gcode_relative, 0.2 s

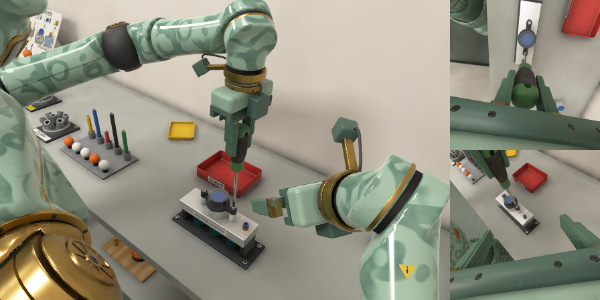R 418 -259 271, 29 69 -66, 92 -39 0, 110. L 444 -108 280, 0 0 -100, 100 9 0, 32. Base. Camera 80 -455 614, 57 60 -57, 75 -66 5

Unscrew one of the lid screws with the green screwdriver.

T1 G91 G1 X0.0 Y0.0 Z0.0 A0.0 B0.0 C0.0 S110.0
T2 G91 G1 X0.4 Y-0.6 Z2.9 A0.1 B-0.2 C-14.4 S0.2
